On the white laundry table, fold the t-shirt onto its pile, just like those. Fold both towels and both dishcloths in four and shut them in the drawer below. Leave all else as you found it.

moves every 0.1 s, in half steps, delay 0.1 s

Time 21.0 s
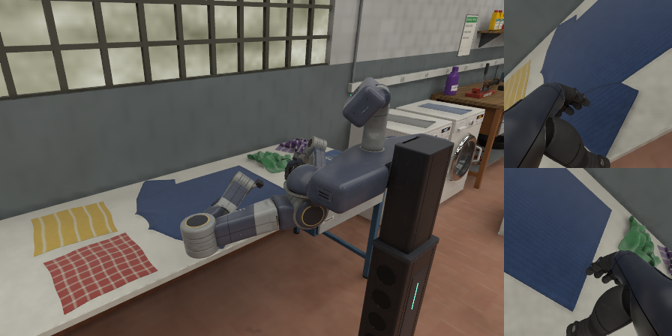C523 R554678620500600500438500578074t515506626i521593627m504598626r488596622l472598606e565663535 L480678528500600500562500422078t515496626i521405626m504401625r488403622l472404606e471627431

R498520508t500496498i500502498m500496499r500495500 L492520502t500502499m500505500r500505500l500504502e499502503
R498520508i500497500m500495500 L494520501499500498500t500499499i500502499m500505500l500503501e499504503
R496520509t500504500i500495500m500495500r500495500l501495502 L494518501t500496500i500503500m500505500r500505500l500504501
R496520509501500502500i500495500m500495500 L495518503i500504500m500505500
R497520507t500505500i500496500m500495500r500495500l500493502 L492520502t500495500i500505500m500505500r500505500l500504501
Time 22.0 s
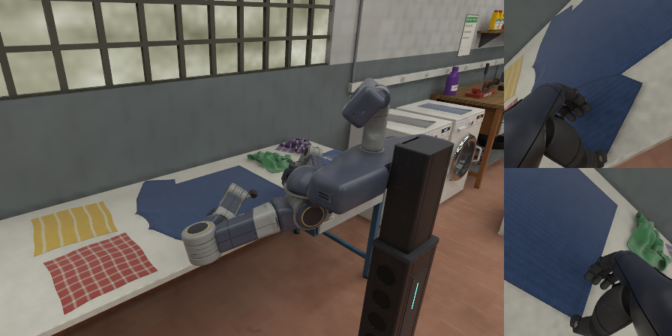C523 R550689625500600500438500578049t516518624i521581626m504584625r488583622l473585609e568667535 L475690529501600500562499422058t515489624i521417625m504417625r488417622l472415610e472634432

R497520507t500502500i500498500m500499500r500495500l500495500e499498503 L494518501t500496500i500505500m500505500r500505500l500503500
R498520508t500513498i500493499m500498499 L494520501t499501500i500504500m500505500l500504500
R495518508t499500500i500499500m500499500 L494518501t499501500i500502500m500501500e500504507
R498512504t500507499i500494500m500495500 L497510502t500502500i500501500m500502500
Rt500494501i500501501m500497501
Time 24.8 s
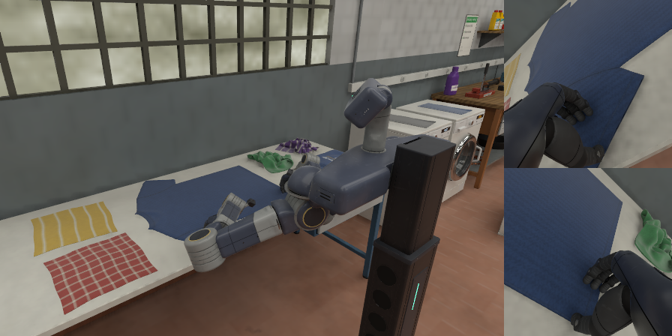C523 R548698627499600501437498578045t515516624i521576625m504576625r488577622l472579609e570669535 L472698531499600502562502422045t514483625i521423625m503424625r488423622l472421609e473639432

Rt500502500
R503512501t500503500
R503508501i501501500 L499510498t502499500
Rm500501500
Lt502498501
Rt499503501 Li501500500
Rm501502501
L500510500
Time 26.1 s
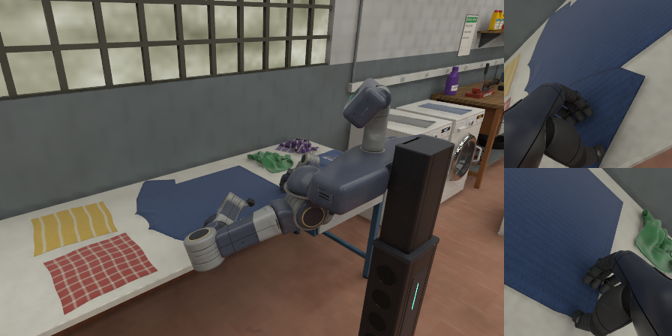C523 R548698628499600501437498578039t515521624i521576625m504576625r488573622l472575609e569669536 L472698531499600501562502422041t515481624i521425625m504425625r488426622l472425610e473639432

Rt501506499r500498500l500498500 Lt501489498m500503500l500503500
Rt500501500i500498500r500498500l500498500 Lt500496500i500503500r500503500l500503500
Rt500498501m500499501l500498500 Lt500502501m500502500r500503500l500504500
Rt500497501i500500501r500498500l500498500 Lt499504501m500502500r500503500
Lr500503500l500502500
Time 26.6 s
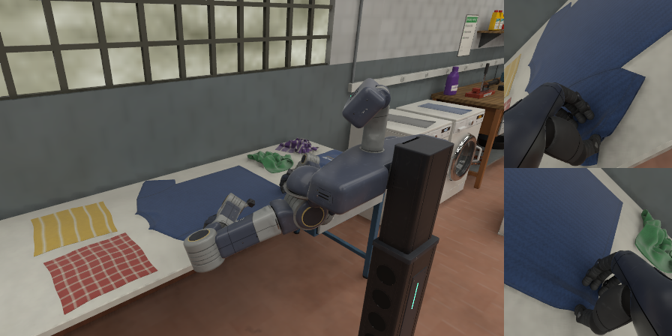C523 R548698628499600501437498578030t516528623i521572625m504574625r488569622l472571609e570669535 L472698531498600502562503422025t516469623i521431625m504428625r488432622l472430610e473639432

Ri500499500m500498500r500498500l500498500 Li500500501r500501500
Rt499500500 Lt500506502i500499501m500500501r500496500l500497500
Rt500505499i500496499m500497500 Lt500502501r499500500l501500500
Rt500509498i500494499m500497499 Lt500496500i500503499m500502500r500502500l500502500
Rt501517495i500490498m500495499r500499500 Lt501489498i500506499m500504499r500504500
Rt502520493i499488497m500493498l500498500 Lt501488497i500507498
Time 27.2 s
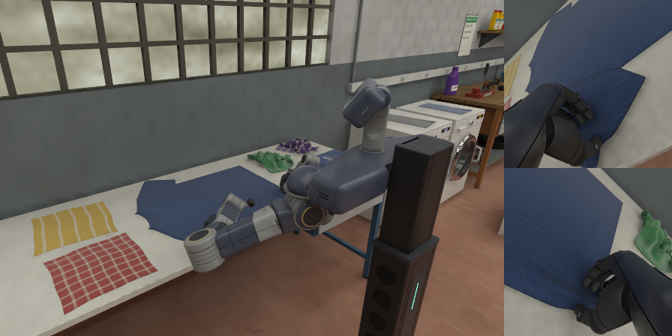C523 R548698628499600501437498578024t515531623i521569625m505571625r488567622l472569609e570669535 L472698531498600502562503422027t515472624i521431625m504429625r487433622l472431610e473639432

Rt502520492i499487497m500492499r500498500 Lt502483494i500510497m500506498r500502500l500502500
Rt501512496r500497500l500497500 L502502499t501488496i500508498m500505499r500502500l501503500
Rt501510497i500491498m500495500r500496500l500497500 Lt501488495i500508498m500505499r500502500
Rm500496499r500496500l500496500 Lt501491497i500507499m500504500r500502500l500502500
Ri500490497m500496499r500496500l500496500 Lt501487494i499510497m500505499r500503500l500502500
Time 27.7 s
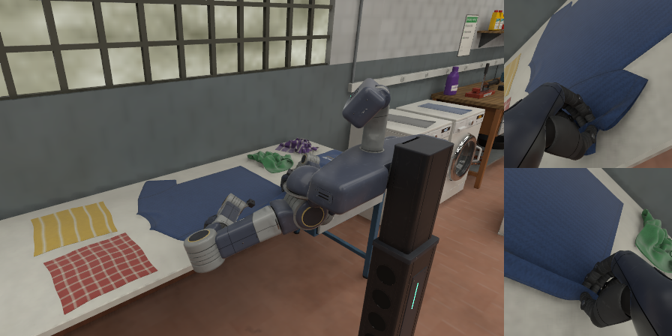C523 R548698628499600501437498578001t517546619i521562624m505563624r488564622l472566609e570669535 L472699531499600502562503422002t517455619i521440623m505437623r488437622l473435610e474639432

Rt501508497m500496499r500497500l501496500 Lr500503500l500503500
Rt501514494i499487496m500494499r500497500 Lt502483492i499513496m500505499r500503500l500503500
Rt501515492i499486495m500494498
Rt502518491i499484495m500493498l500499500 Lt503481491i500515495m500505499r500502500l500502500
Rt502519490i500483494m500493497r500498500l500499500 Lt503480490i500517494m500506498r500502500l500502500
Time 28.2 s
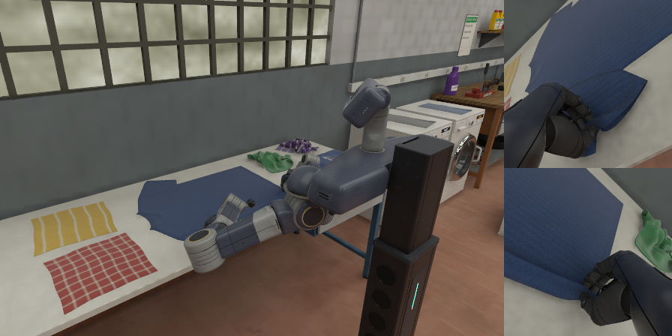C523 R548698628499600501437498578000t517547620i520562625m504560624r488559622l473561609e570669535 L472698531499600502562503422000t517454620i521440624m504442624r488442622l472440610e474639432

Rl500498500 Lt503479489r500502500l500502500
Rt502520489i499482493m500492497r500498500 Li499518494m500506498r500502500l500502500
Lt502479489r500502500
Rl500499500 Li498519493r500502500l500502500
Rr500499500 Lt502478488m500505498r500502500
Lt503477488i499520492l500502500
Lm501506498
Lt503477488r500501500
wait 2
R503496498 L505498497r500501500l500501500
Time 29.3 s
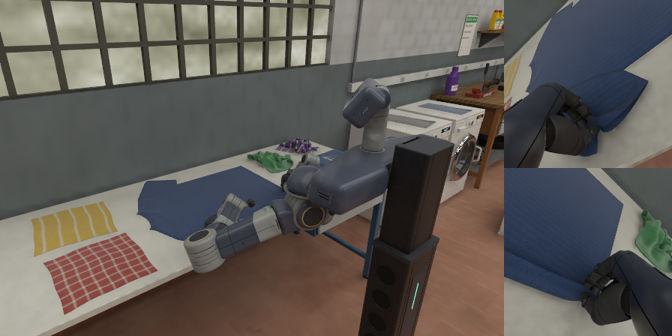C523 R548698628499600501437498578000t516547620i520561625m504559624r488557622l473558609e570669535 L472698531498600502562503422000t517453621i521440626m504444624r488446622l472444610e474639432

R507492496 L507494496
R508488493i501481493 L508490493i499521492
R508488493t503520489 L508486493t502477487m500507497
R508486493r500499500l500499500 L508486493t502477487
R508488493t503521489m501492497 L508486493t502477487r500501500
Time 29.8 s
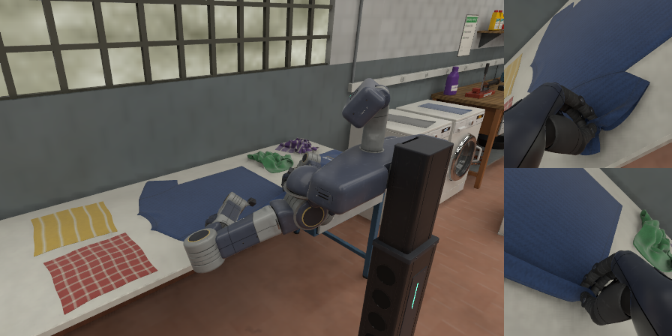C523 R549696626499600501437498578000t516547620i523560625m504559624r488557622l473558609e569669535 L473696529499600502562502422000t517452621i524440626m504445624r488447622l472445610e474639430

R510492489 L510490489i496521491l500501500e500488496
R516494483r500499499 L514494484
R517494482i497482493r500498499l500499500 L517496482
R517494482 L519494481m501507497
R517496482e499502487 L516494481
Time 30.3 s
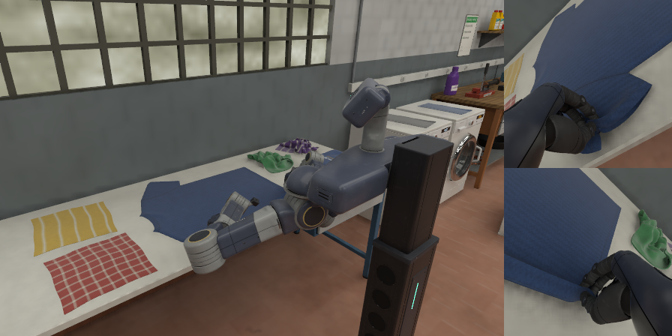C523 R552694623499600501437498578000t516548620i522560625m504559625r488555621l472557609e570670533 L476694526498600502562503422000t518450620i526441626m504445624r488448622l472446610e474637428

R516498481t503521488m500491496 L516496481
R522498475i498481492 L524498474
R531498467 L531500467
R533498461 L534498463
R533500461 L533498461e516496469
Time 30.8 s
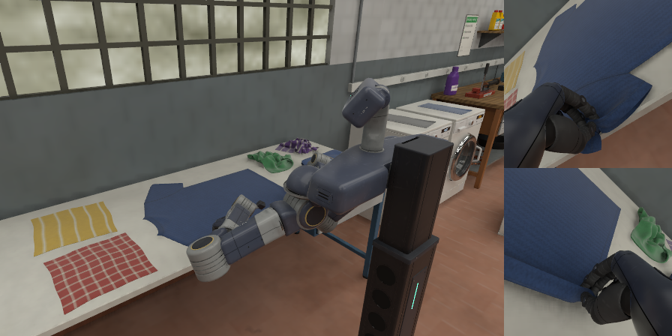C523 R558693615499600501437498578000t515548620i521560625m504559625r488555621l472556609e572673528 L482694519499600502562503422000t518450620i526441626m505445624r488448622l472446610e478638421

R534500463 L531500462e517494473
R531500462 L531500462
R531500462 L533498461
R534500463e518514475 L533498461
R534500463e518512475 L534500463
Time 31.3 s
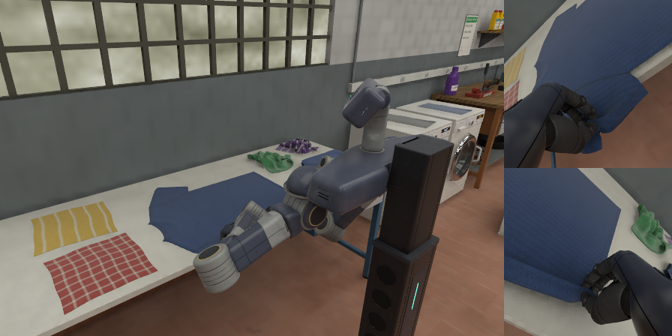C523 R566693605499600502437498578000t515548620i521560625m504559625r488555621l472556609e578679520 L490694508498600502562503422000t518450620i526441626m505445624r488448622l472446610e484637411

R531500462e522514475 L534500463497500499500
R534500463e525516475 L531500462
R534500463e527516474 L531500462
R533500461e528514473 L533500461e530476465
R530500465 L528498469e522474470
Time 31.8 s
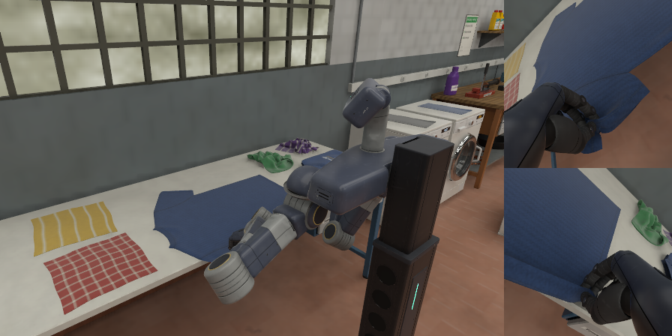C523 R575693594499600502437498578000t515548620i521560625m504559625r488555621l472556609e584683513 L499694498499600501562502422000t518450620i526441626m505445624r488448622l472446610e492636402

R518500480 L516498483e513488483
R508500493 L507500496e503500493
L503500501e497498499
Le497498502
hold
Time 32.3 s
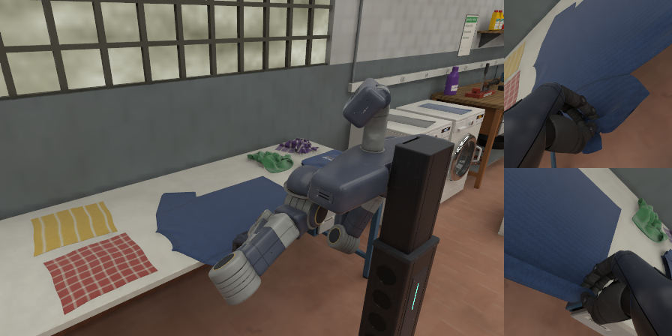C523 R578693591499600501437498578000t515548620i521560625m504559625r488555621l472556609e588684509 L501694494499600501562502422000t518450620i526441626m505445624r488448622l472446610e495633398

hold
hold
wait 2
R502496503496500498500 L495486508496498498500
R501490506491500494500 L488472514491498494500
R501488509490500492500 L485470518490500492500e450458545
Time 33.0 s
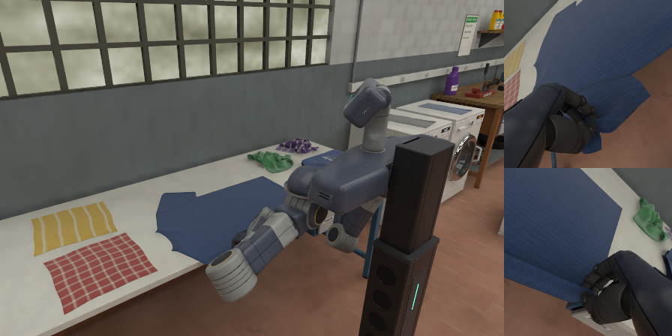C523 R578693591500600499437501578000t515548620i521560625m504559625r488555621l472556609e587684510 L500692495500600499563499422000t518450620i526441626m505445624r488448622l472446610e493632400

R501486509493500492500 L486468520490500492500
R500486507494500494500 L486462520490500492500
R500486507495500496500 L486458520491500494500
R497486507493500497500 L486458520494502494500
R495486508493500497500 L487458522494500494500
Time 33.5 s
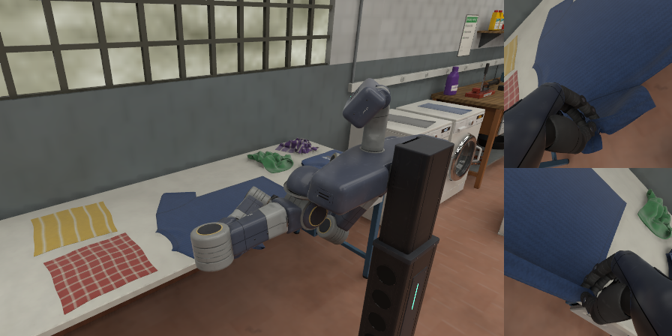C523 R577689593506600492437510577000t515548620i521560625m504559625r488555621l472556609e580680519 L496682501508599490562488423000t518450620i526441626m505445624r488448622l472446610e482621410

R495488510495500496500 L484460524495500496500
R495488510495500496500 L479462527495500496500
R495486510496500498500 L478464530495500496500e482470536
R493488511496500498500 L478464530493500497500
R491488512498500497500 L477466531495500496500
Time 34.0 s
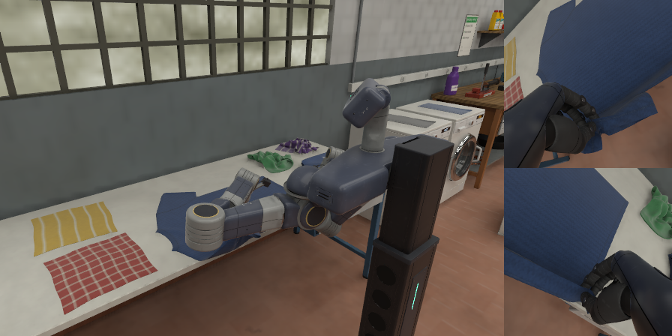C523 R575686596510599488438516577000t515548620i521560625m504559625r488555621l472556609e575676525 L490671508512598485562481424000t518450620i526441626m505445624r488448622l472446610e477613419

R491488512498500497500 L476468533496500498500
R491488512 L476470533496500498500
R490488515497500499500 L476472533
R490490515496500498500 L474476534499500498500
R490492515 L474480534496500498500e489486540
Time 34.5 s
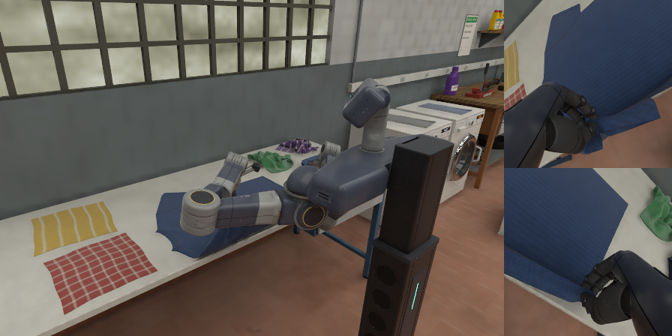C523 R572683599512598485438520576000t515548620i521560625m504559625r488555621l472556609e571672530 L483663517515597482561476424000t518450620i526441626m505445624r488448622l472446610e473608429

R489490516499500498500 L473482537496500498500
R490490518497500499500 L473484537496500498500e487508543
R488492519496500498500 L471490537e486526542
R487494517 L471494537497500499500e488520545
R487494517499500498500 L472494538496500498500e491504547
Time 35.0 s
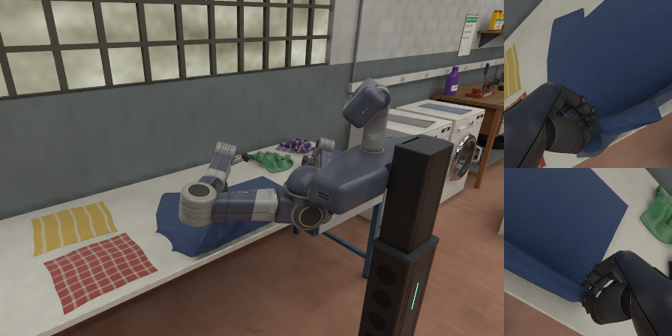C523 R568680604515597482439523575000t515548620i521560625m504559624r488555621l472556609e568668535 L475660527518596478560472425000t518450620i526441626m505445624r488448622l472446610e469609440

R488494519499500498500 L472496538496500498500
R488496519497500499500 L472500538497500499500
R487498517496500498500 L473504537499500498500
R487498517 L473508537498500497500
R489498516499500498500 L474508534496500498500
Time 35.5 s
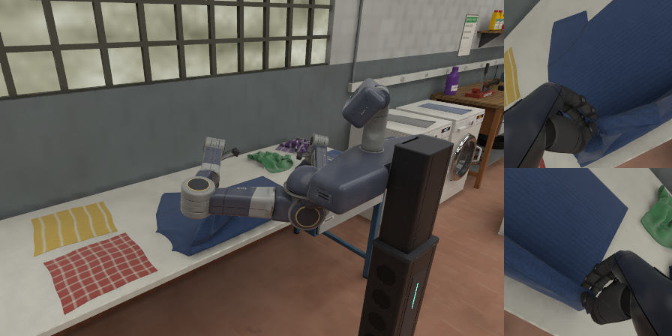C523 R564680609517596479439527575000t515548620i521560625m504559624r488555621l472556609e567665539 L466660538520595475559468426000t518450620i526441626m505445624r488448622l472446610e468611451

R495498510 L485504521
hold
hold
hold
hold
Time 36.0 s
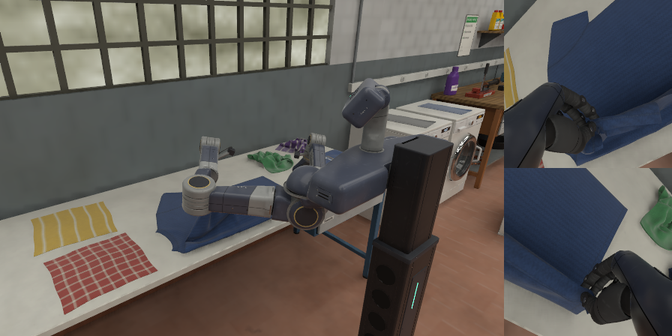C523 R563679611517596479439527575000t515548620i521560625m504559624r488555621l472556609e566663541 L463661542521594474559466427000t518450620i526441626m505445624r488448622l472446610e467612457

hold
hold
hold
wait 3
R498506504496500498500 L489512513497500499500
R495512508492500495500 L477524531495500496500e502510541
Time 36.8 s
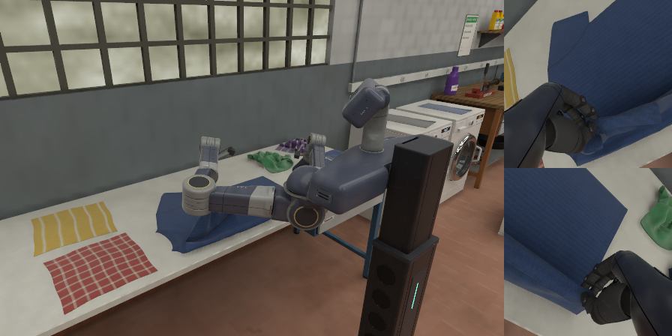C523 R563679611517596479439527575000t515548620i521560625m504559624r488555621l472556609e566663541 L463661542521594474559466427000t518450620i526441626m505445624r488448622l472446610e467612457

R495514510492500495500 L473528537495500496500e503508552
R495514510494502494500 L475530536495500496500
R499514505494500494500 L477534531495500496500
R499514503492500495500 L479538527495500496500
R500516500492500495500 L479540527496500498500
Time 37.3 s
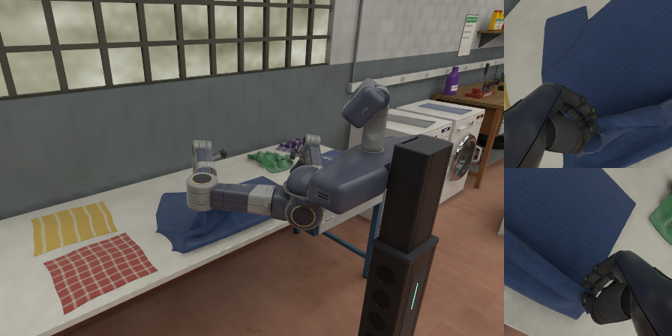C523 R561683613522594473441535573000t515548620i521560625m504559624r488555621l472556609e566662543 L456669551525592469557460428000t518450620i526441626m505445624r488448622l472446610e468615469

R501516502494500494500 L480540529496500498500
R503516501494500494500 L484540524496500498500
R503516498492500495500 L489540516495500499500
R504514495492500495500 L489540513493500497500
R504514495494500494500 L491538512495500496500
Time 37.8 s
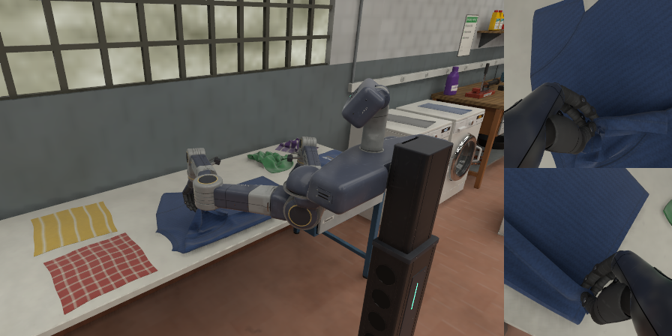C523 R561688613527590466443543570000t515548620i521560625m504559624r488555621l472556609e567662545 L451681557528589464556454431000t518450620i526441626m505445624r488448622l472446610e472622481

R504514495495500496500 L495534510
R506512494496500498500 L497530507500500500500e510512524
R508512493496500498500 L499526503497500499500e512506520
R508510493496500498500 L499522503
R505506497 L498514501
